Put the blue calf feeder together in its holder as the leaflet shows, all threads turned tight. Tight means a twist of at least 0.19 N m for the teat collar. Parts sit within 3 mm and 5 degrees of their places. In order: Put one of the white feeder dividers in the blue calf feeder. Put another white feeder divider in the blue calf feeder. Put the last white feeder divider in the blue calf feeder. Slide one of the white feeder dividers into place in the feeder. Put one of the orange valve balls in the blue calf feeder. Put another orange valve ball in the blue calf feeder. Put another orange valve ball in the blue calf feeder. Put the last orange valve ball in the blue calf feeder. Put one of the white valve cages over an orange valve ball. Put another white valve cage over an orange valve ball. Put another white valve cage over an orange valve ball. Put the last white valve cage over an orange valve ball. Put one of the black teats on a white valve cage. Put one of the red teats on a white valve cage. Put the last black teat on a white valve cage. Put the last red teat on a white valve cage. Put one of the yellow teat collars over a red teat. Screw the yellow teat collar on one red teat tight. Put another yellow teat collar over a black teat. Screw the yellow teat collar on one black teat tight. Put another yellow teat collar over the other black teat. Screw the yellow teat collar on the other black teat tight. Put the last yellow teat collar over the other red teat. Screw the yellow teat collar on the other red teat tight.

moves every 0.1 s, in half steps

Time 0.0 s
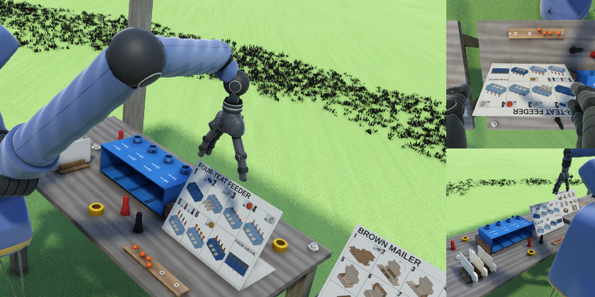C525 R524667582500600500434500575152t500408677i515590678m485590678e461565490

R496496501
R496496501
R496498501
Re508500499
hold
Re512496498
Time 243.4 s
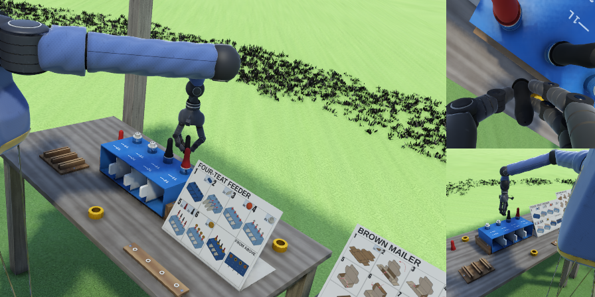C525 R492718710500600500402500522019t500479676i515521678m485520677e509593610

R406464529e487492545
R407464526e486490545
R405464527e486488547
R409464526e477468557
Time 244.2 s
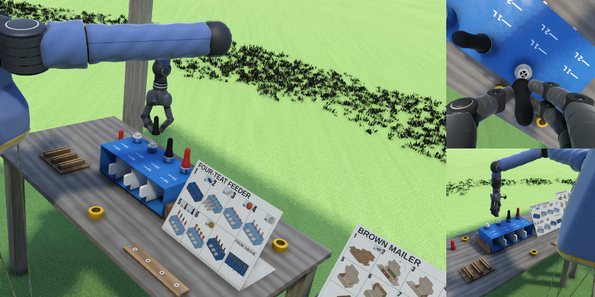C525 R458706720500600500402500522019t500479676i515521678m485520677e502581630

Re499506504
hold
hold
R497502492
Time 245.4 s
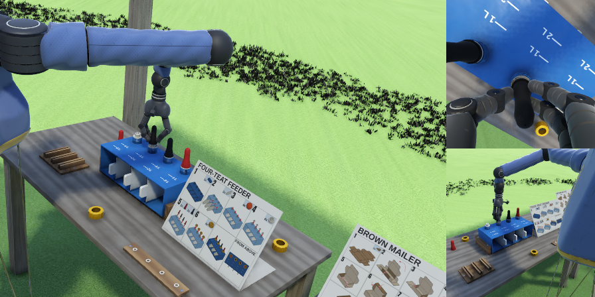C525 R457716716498600502402497522019t500479676i515521677m485519677e504587627

R497516496
R498508500
hold
hold
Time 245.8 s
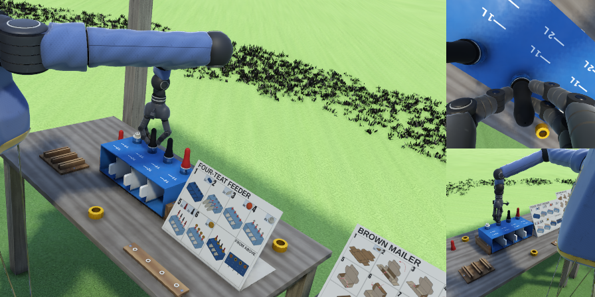C525 R457719716497600501402497522020t500478676i515522678m485520677e503589627

Rt500505499i500496499
Rt500502500i500499500m500499500
Rt500499500i500501500m500501500
Rt500498500i500502500m500502500
Rt500497500i500503500m500504500
Rt500496500i500504500m500505500
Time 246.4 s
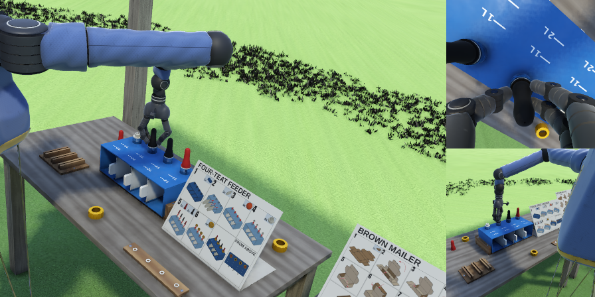C525 R456719716498600501402497522026t500475677i515524678m485523678e503589627

Rt500488500i500512500m500513500
Rt500490500i500510500m500511500
Ri500507500
hold
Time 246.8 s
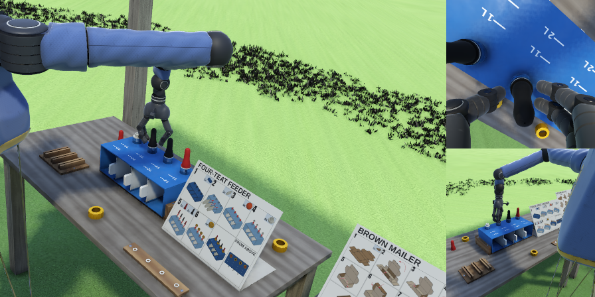C525 R456719716498600501402497522047t500465677i515534678m485534678e503589627

R498494498
R498482498e502490498
R498464498e499482496
R496440501e499472496
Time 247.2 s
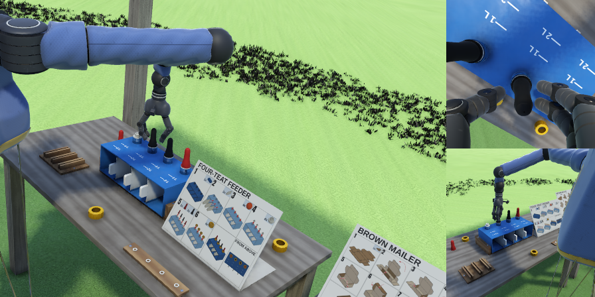C525 R456714716498600502402497522047t500464677i515534678m485534678e504586626

R494424501
R483420521
R472442537
R460470562
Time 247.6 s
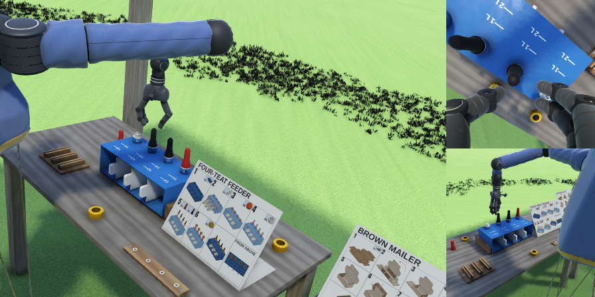C525 R453700722497600502402497522047t500464677i515534678m485534678e502579628

R453498577498500498500e460500584
R448514584e453508591
R447520582e452514586
R447524578e448516584
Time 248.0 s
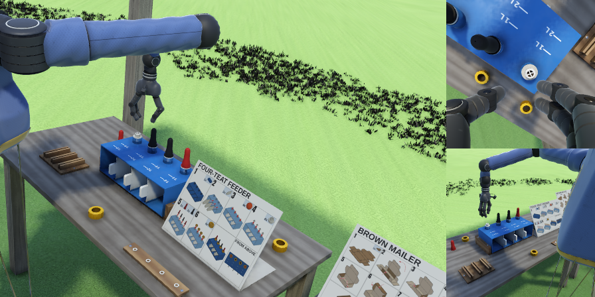C525 R443703738498600500402498522047t500464677i515534678m485534678e492580648

R447524578
R449526578502500498500
R447528580
R447528580
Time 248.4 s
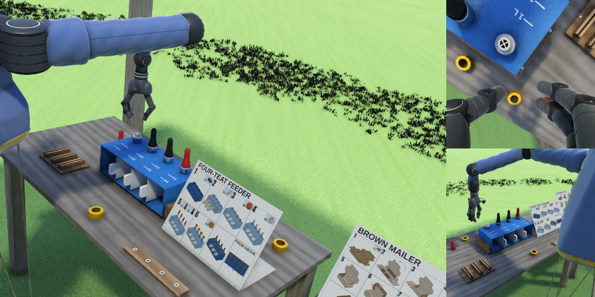C525 R431710758499600500402499522047t500464677i515534678m485534678e479584666

R447530580
R449532578e425526572
R450534576502500498500
R450536576
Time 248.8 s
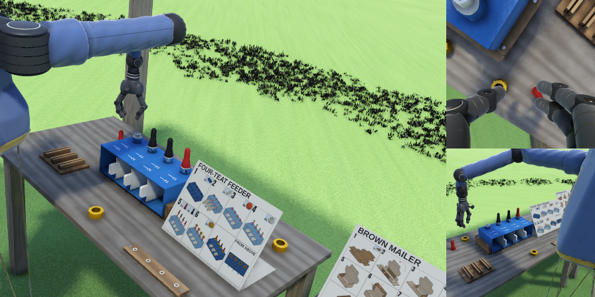C525 R420718776499600499402499522047t500464677i515534678m485534678e463590682

R450540576
R455546571
R457554566
R463562557
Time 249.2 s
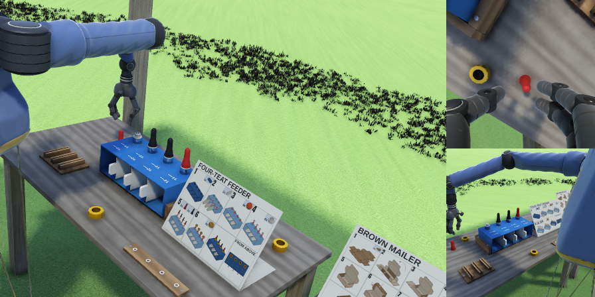C525 R411730792499600499402499522047t500464677i515534678m485534678e444599695

R473564541502500498500
R484552523e439542525
R492534512
R496516503
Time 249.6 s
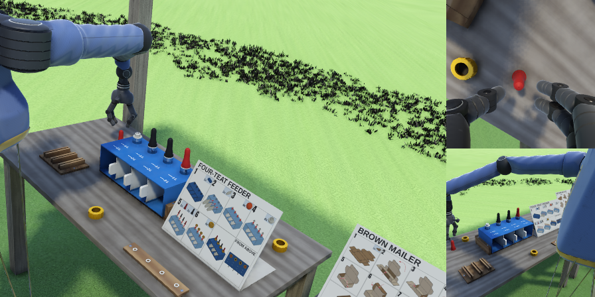C525 R408740797500600499402500522047t500464677i515534678m485534678e432607700

hold
hold
R502506498
R504520499
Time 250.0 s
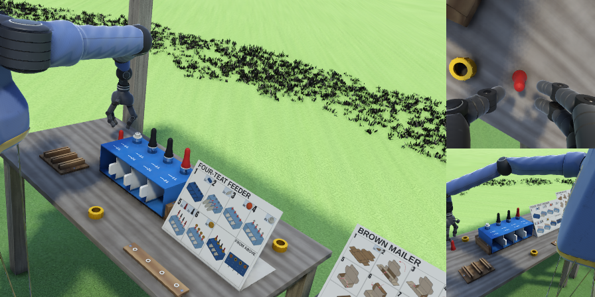C525 R408742797500600500402500522047t500464677i515534678m485534678e432609700

R504538499
R504550499
R502556500
R502558498
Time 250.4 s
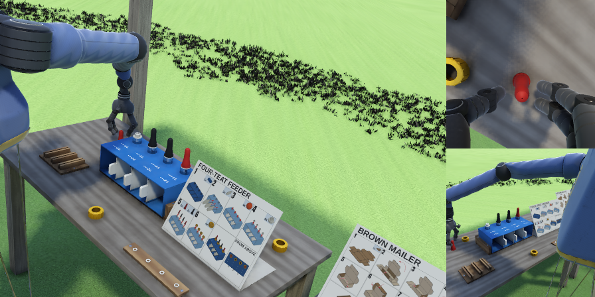C525 R409754797500600499402500522047t500464677i515534678m485534678e427617701

R498554498
R497546496
R497528496
R497514496
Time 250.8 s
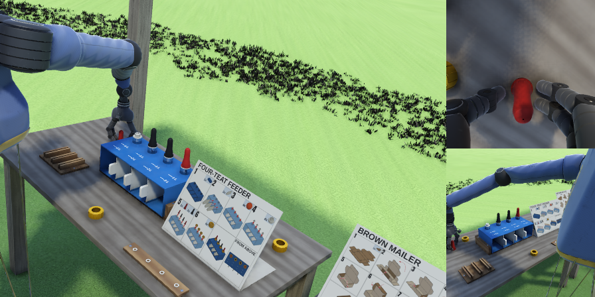C525 R409763797500600500402500522047t500464677i515534678m485534678e423624701

hold
R498498498
hold
hold
Rt500504500i500496500m500496500
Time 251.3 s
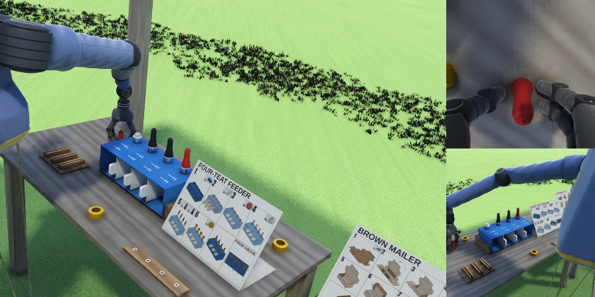C525 R409763797500600500402500522047t500464677i515534678m485534678e422625701

Rt500505500i500495500
Rt500505500i500495500m500496500
Rt500505500i500495500m500496500
Rt500505500i500495500m500496500
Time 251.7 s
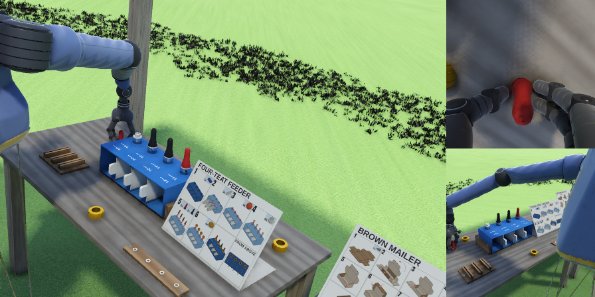C525 R409763797500600500402500522037t500470677i515529678m485530678e422625701

Rt500505500i500495500m500496500
Rt500505500i500495500m500496500
Rt500505500i500495500m500496500
Rt500505500i500495500m500496500
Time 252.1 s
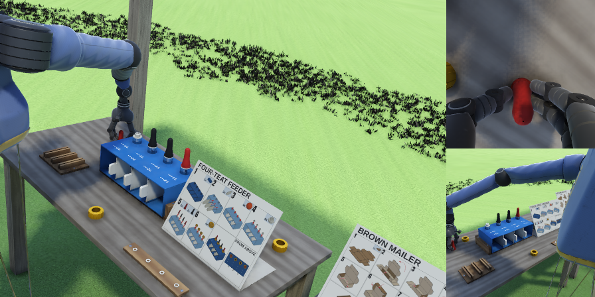C525 R409763797500600500402500522025t500476677i515524678m485525678e422625701

Rt500499500i500499500m500496500
Rt500499500i500501500m500496501
Rm500496501
Rm500495500
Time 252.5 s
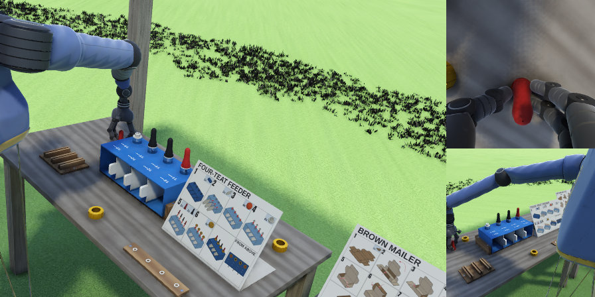C525 R409763797500600500402500522024t500475677i515524678m485521679e422625701

Rt500501500i500499500m500499500
Rt500504499i500496499m500498499
hold
Rt500504499m500497499
Rt500504499
Rt500505499i500497499m500496499
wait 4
R499498496
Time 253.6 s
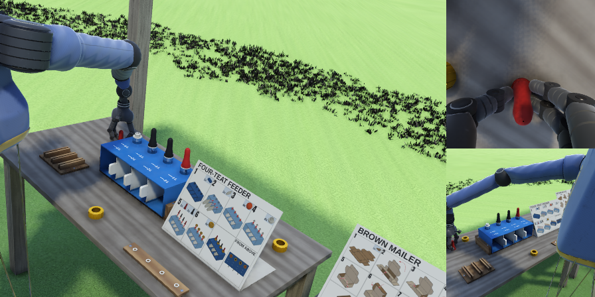C525 R409763797500600500402500522021t500477677i515522678m485520678e422625701

hold
hold
hold
R499482496
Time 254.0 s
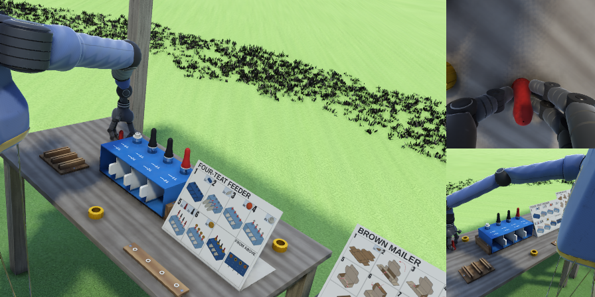C525 R409763797500600500402500522021t500477677i515522678m485520678e423625701

R501462492
R507436481
R514420465e562442485
R522410452t500504498i500497499e578432472
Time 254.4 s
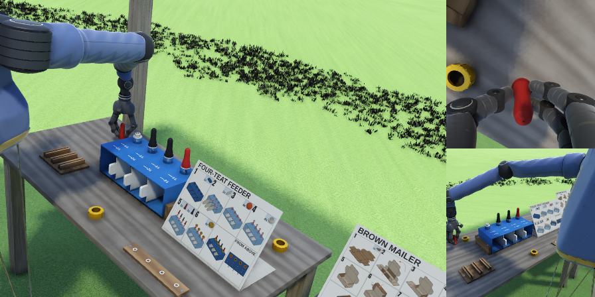C525 R412749792500600501402500522021t500477677i515522678m485520678e434615698

R528414438i500496499m500495498e583442465
R532420429t500505498e585444455
R536428425
R537430422
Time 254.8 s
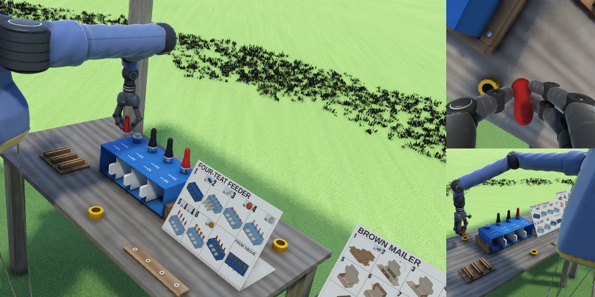C525 R418735779500600501402500522020t500478676i515522678m485519678e455601687

R537434419
R538438416
R540440416
R540440414e566462434
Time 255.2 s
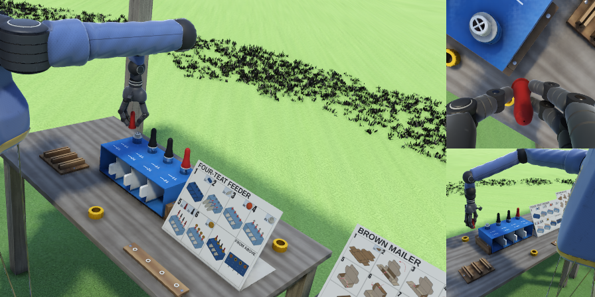C525 R428720760500600501402500522020t500478676i515521678m485519678e473592672

R538442416e561462432
R539442418e557466431
R536446425
R525460443
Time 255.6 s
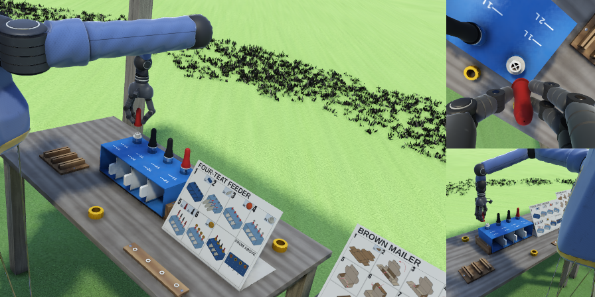C525 R436708743500600501402500522020t500478676i515521678m485519678e486583657

R514474465
R507488483
Rt500504499i500498500m500497499
R498496498
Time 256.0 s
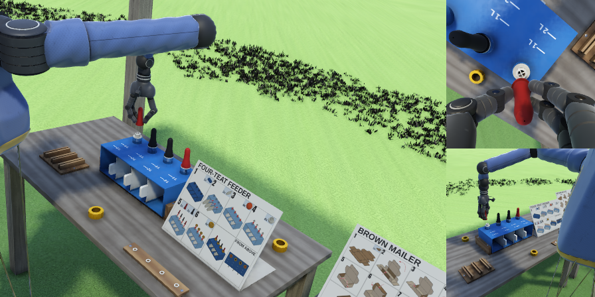C525 R438706740500600500402500522020t500478676i515522678m485519678e489582652

hold
R497496496
R497504492
R496512489
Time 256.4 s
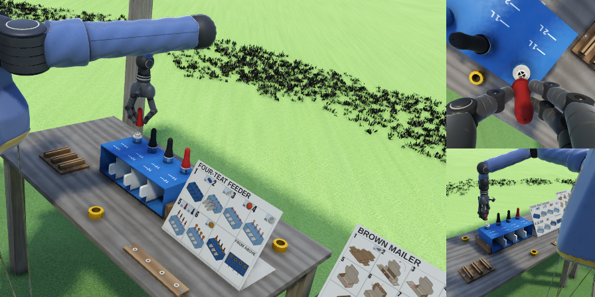C525 R438707739500600500402500522020t500478676i515522678m485519678e489582652

R495524483498500502500
R496532478499500504500
R497534482
R496528490500500502500
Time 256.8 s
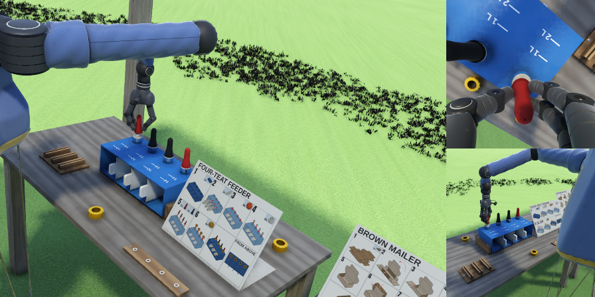C525 R438714735498600499402498522020t500478676i515522678m485519678e491586650

R495524495e500512502
R495518497
R496514499
R498514498t500505498i500497498
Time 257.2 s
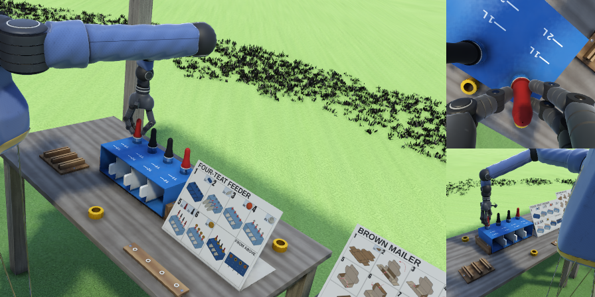C525 R437719735497600499402498522021t500477677i515522678m485519678e490588651

Rt500504499i500497499
hold
Ri500496499
hold
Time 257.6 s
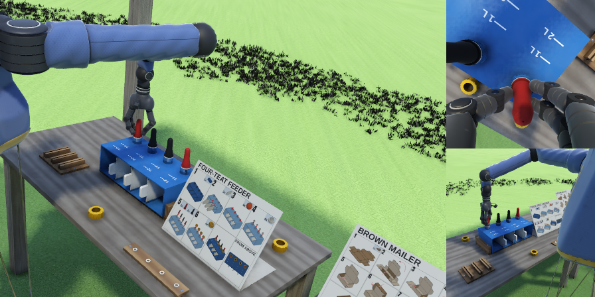C525 R438719735497600499402497522021t500477677i515523678m485519678e491588651

hold
Rt500503499i500497499m500498500
Rt500501500i500499500m500499500
Rt500499500i500501500m500501500
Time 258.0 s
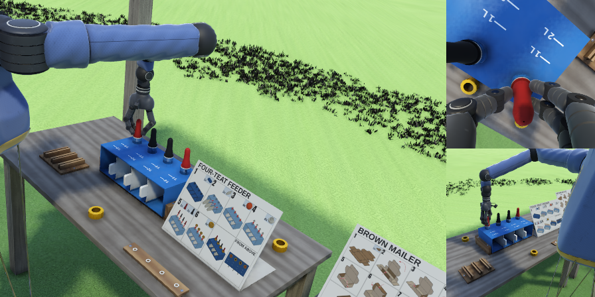C525 R438719735497600499402497522022t500476677i515523679m485520678e491588651

Rt500498500i500502500m500502500
Rt500496500i500503500m500503500
Rt500495500i500504500m500504500
Rt500489500i500511500m500513500
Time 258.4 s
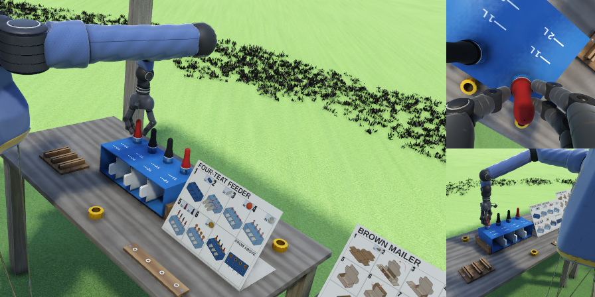C525 R438719735497600499402497522031t500472677i515527679m485524678e491588651

Ri500509500
hold
hold
R498494498
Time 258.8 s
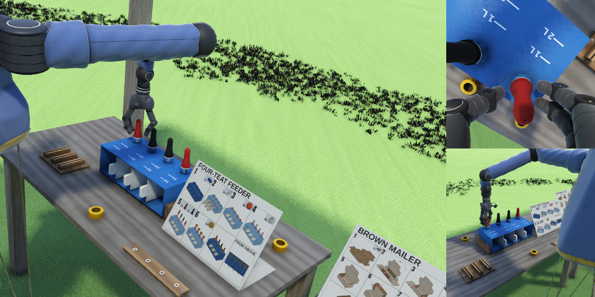C525 R438719735497600499402497522048t500464677i515535679m485534678e491588651

R498482498
R496464499
R496438501
R497420505500498500500
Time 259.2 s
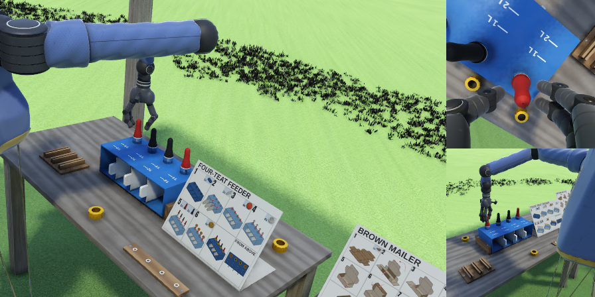C525 R438709735497600499402497522048t500464677i515535679m485534678e491585650

R499430520500490500500e490462510
R501454538500482498500t500497500i500503500m500504500
R502494557500474498500t500488500i500512500m500512500
R504526570500466498500t500488500i500512500m500513500
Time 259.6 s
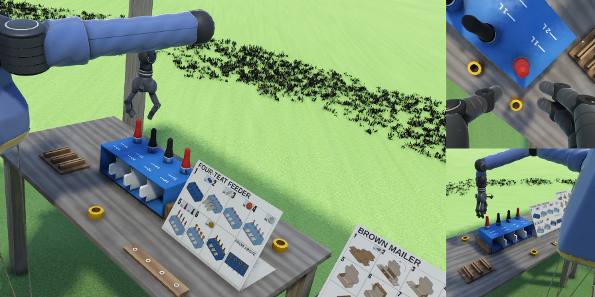C525 R438703745498600499400498506061t500457677i515541679m485541678e487579654

R505546576500464498500
R503552577502464498500m500504500
R503558575504464497500e450528562
R504558572504466497500e444530563
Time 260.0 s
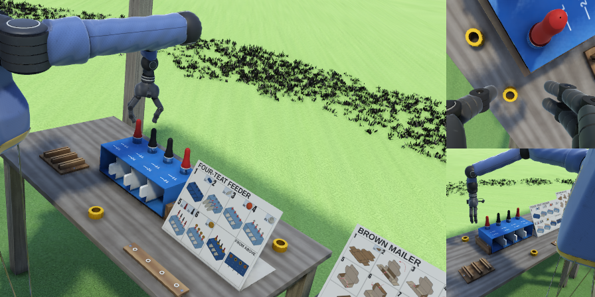C525 R440714760499600498402498482073t500452677i515547679m485547678e477584668

R504562572504466499500e442540561
R504572572504466497500e436550564
R504574568504468497500e431554561
R502580560504470497500e431560557
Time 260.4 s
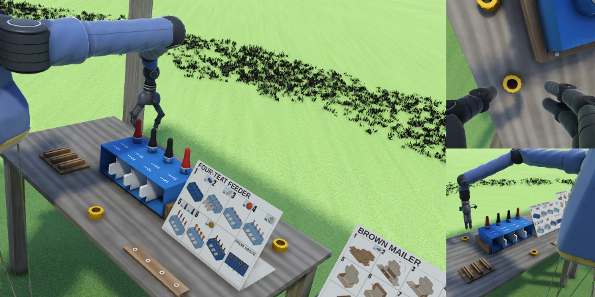C525 R441732778499600498411498455073t500451677i515547679m485547678e463592682

R502584548504476497500e435566546
R502578536504482499500
R501562520504490499500
R499540508504496497500
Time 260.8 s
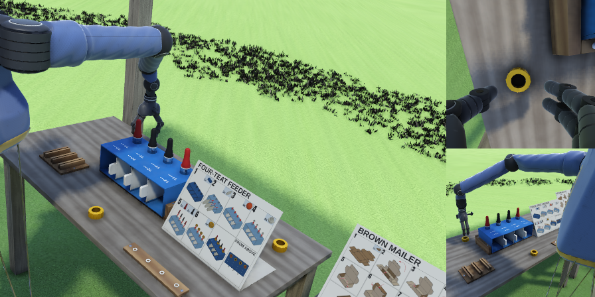C525 R442746785499600499416499445073t500451677i515547679m485547678e451604689

R498518502
R496504499
hold
hold
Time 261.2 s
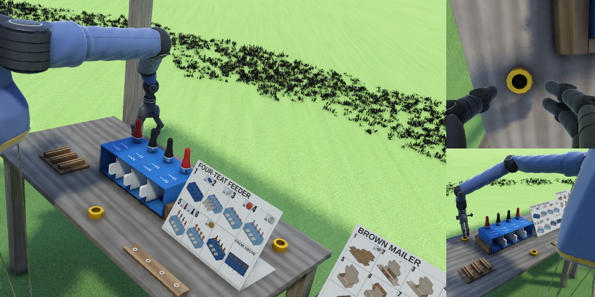C525 R442749785500600500417500445073t500451677i515547679m485547678e450606690

R500510498
R502522498
R502540498
R504552499
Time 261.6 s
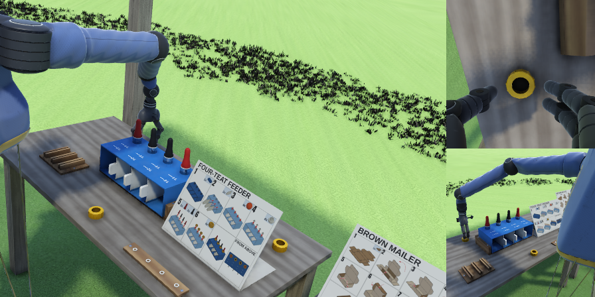C525 R443756786500600500417500445073t500451677i515547679m485547678e449610691

R502554498500500500500
R500544498
R497530496
R498514498
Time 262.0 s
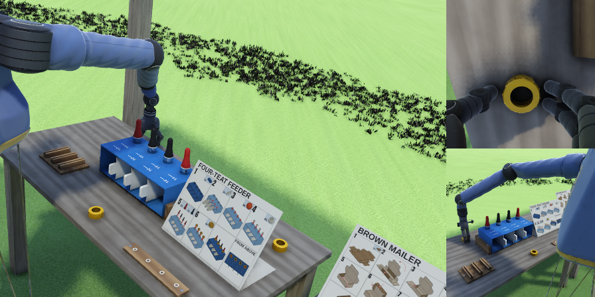C525 R443765785500600500417500445073t500451677i515547678m485547678e445619691

hold
Ri500501500
hold
hold
Rt500505500i500495500m500495500
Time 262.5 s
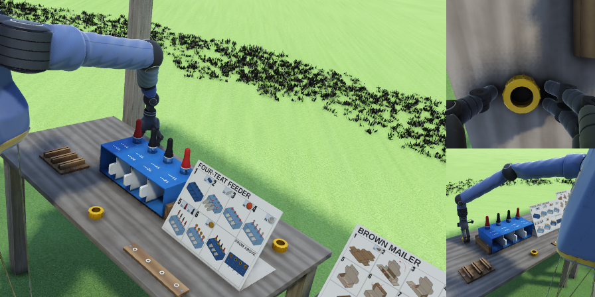C525 R443765786500600500417499445073t500451677i515547678m485547678e444619692

R497500496
Rt500505500
Rt500505500i500495500m500495500
Rt500505500i500495500m500495500
